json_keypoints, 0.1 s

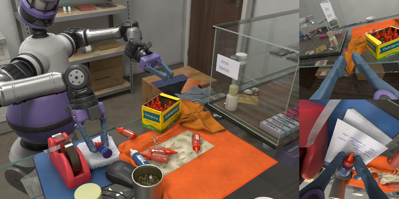R 504 -505 41, 29 -23 -93, 62 78 0, 21. L 640 -112 105, 79 -53 -29, -56 -83 0, 16. Camera 806 -1128 564, -20 85 -48, 97 22 -1
{"right": {"points": [469.5, -477.3, 152.3, 491.2, -521.2, 40.8, 516.9, -488.9, 40.7]}, "left": {"points": [545.3, -47.3, 140.0, 630.4, -126.4, 104.9, 650.5, -96.6, 105.0]}}

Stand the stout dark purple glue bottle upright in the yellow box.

{"right": {"points": [469.5, -477.2, 152.3, 494.2, -517.3, 40.8, 513.9, -492.6, 40.8]}, "left": {"points": [545.3, -47.3, 139.9, 630.3, -126.4, 104.8, 650.5, -96.5, 104.9]}}
